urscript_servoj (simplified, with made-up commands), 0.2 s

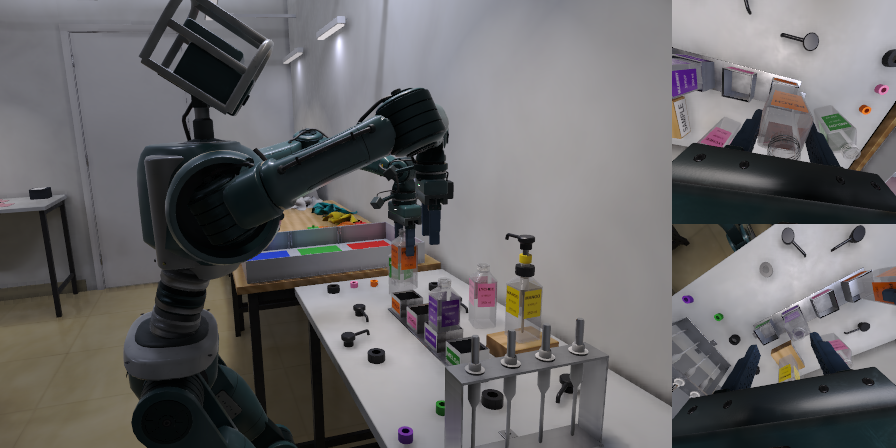R joints 116 21 -109 88 -66 83 -104, 478 -67 274, 0 0 -100, 25 97 0, 70. L joints 103 33 -110 88 -78 78 -127, 515 162 181, 1 1 -100, -1 100 0, 55. Torso joints 396. Base. Camera 21 -1007 524, 25 95 -21, 96 -26 -4
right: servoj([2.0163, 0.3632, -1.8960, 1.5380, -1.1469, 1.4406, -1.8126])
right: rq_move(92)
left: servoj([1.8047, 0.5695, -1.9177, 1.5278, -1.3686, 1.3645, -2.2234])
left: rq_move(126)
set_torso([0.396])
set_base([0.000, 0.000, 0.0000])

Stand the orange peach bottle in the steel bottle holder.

right: servoj([2.0158, 0.3641, -1.8959, 1.5384, -1.1466, 1.4402, -1.8131])
left: servoj([1.7955, 0.5531, -1.9152, 1.5017, -1.3687, 1.3642, -2.2406])
left: rq_move(150)
set_base([0.000, 0.000, -0.0001])
